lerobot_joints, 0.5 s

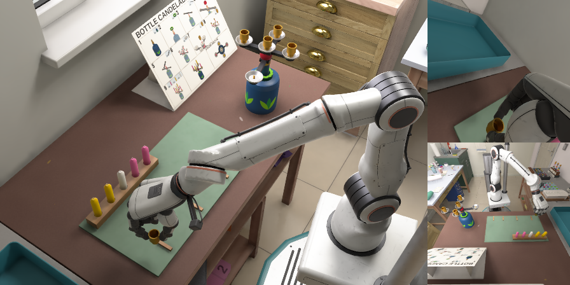R joints -34 2 111 -26 37 17, 550 312 879, 0 1 -100, 95 31 0, 10, tips 22 44 176, 22 88 178, 9 63 89, -15 60 80, -31 59 73. Torso joints 321. Camera 187 834 1934, 24 -62 -75, -93 -37 1
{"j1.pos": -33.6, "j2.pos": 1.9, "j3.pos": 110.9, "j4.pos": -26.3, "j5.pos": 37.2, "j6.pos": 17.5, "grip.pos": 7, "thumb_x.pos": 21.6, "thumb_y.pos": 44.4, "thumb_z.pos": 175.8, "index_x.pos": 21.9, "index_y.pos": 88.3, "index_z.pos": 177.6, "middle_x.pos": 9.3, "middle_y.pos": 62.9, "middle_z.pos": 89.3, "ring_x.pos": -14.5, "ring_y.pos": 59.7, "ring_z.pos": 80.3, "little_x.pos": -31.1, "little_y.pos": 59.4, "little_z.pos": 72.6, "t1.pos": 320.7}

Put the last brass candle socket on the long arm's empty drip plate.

{"j1.pos": -22.1, "j2.pos": -10.9, "j3.pos": 116.0, "j4.pos": -18.6, "j5.pos": 44.7, "j6.pos": 0.3, "grip.pos": 0, "thumb_x.pos": 22.8, "thumb_y.pos": 57.2, "thumb_z.pos": 172.2, "index_x.pos": 24.0, "index_y.pos": 76.0, "index_z.pos": 173.9, "middle_x.pos": 9.3, "middle_y.pos": 62.9, "middle_z.pos": 89.2, "ring_x.pos": -14.5, "ring_y.pos": 61.5, "ring_z.pos": 79.4, "little_x.pos": -30.4, "little_y.pos": 58.9, "little_z.pos": 72.7, "t1.pos": 320.7}
